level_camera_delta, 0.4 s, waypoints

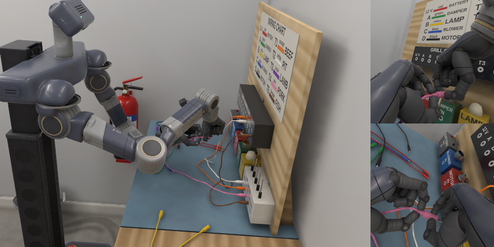R 134 627 1228, -1 100 -3, 42 3 91, 0, tips 18 36 106, 19 56 107, 7 45 63, -10 43 56, -22 42 51. L 113 622 1242, 96 25 -8, -23 64 -73, 0, tips 17 -34 107, 19 -53 108, 6 -43 74, -10 -40 66, -22 -39 59. Base. Camera 786, 3 41 91, 100 -7 0

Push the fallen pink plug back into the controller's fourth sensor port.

R500500500500500500501t500501499i500498499m500500500r500500500l500500500 L500500500t503480489i504517487m501500495r500500495l501500497 B500500500
